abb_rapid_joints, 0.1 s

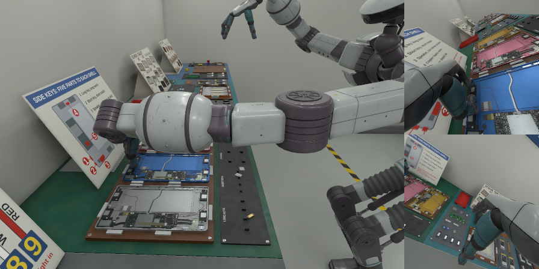R joints 141 75 -65 111 86 -95 35, 649 -420 359, 0 0 -100, 100 0 0, 119, tips 21 -14 152, 30 130 154, 6 130 155. L joints 122 30 -88 39 132 -69 -69, 996 229 12, 0 -17 -99, -35 92 -16, 10, tips 24 -37 133, 26 -79 136, 9 -55 93. Torso joints 273. Base. Camera 693 970 444, 9 -91 -41, -100 -10 -1
T_ROB_R: MoveAbsJ [140.9,74.5,-65.1,111.2,85.6,-95.0,35.2], vmax, fine, tool0;
T_ROB_R: g_MoveTo 119.0;
T_ROB_R: Set_thumb [21.3,-13.6,151.9];
T_ROB_R: Set_index [29.9,129.6,153.6];
T_ROB_R: Set_middle [5.7,130.3,154.5];
T_ROB_L: MoveAbsJ [122.1,29.6,-88.3,38.8,131.8,-68.7,-68.8], vmax, fine, tool0;
T_ROB_L: g_MoveTo 9.9;
T_ROB_L: Set_thumb [24.4,-36.6,133.2];
T_ROB_L: Set_index [26.0,-79.2,135.7];
T_ROB_L: Set_middle [8.7,-54.6,92.9];
Set_torso [273.2];
Set_base [0.0,0.0,0.0];

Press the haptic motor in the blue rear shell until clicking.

T_ROB_R: MoveAbsJ [140.9,74.6,-65.1,111.2,85.6,-95.0,35.1], vmax, fine, tool0;
T_ROB_L: MoveAbsJ [121.6,29.6,-88.1,38.7,131.7,-68.5,-69.1], vmax, fine, tool0;
T_ROB_L: g_MoveTo 10.1;
T_ROB_L: Set_thumb [24.5,-36.7,133.2];
T_ROB_L: Set_index [25.9,-79.1,135.6];
T_ROB_L: Set_middle [8.7,-54.6,93.0];
Set_base [-0.1,0.1,0.0];
